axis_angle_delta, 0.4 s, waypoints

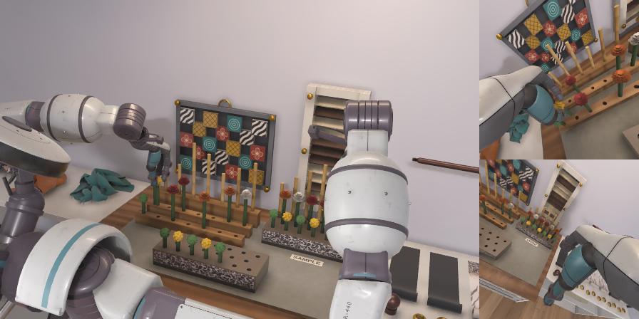R 488 -627 370, 0 0 -100, 100 0 0, 119, tips 21 -14 152, 30 130 154, 6 130 155. L 739 9 189, 0 0 -100, -100 1 0, 21, tips 21 -38 153, 31 -80 154, 5 -79 151. Base. Camera -540 -725 860, 87 31 -38, 36 -93 5

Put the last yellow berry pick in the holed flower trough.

right position: 0.0 0.0 0.0
left position: -0.3 -0.9 9.7; rotation: 0.74 0.56 -0.36 0.1; gripper: 0.6; thumb: 0.0 -0.9 -0.2; index: 0.0 0.4 -0.1; middle: 0.1 0.4 -0.2
base: 0.0 0.0 0.0
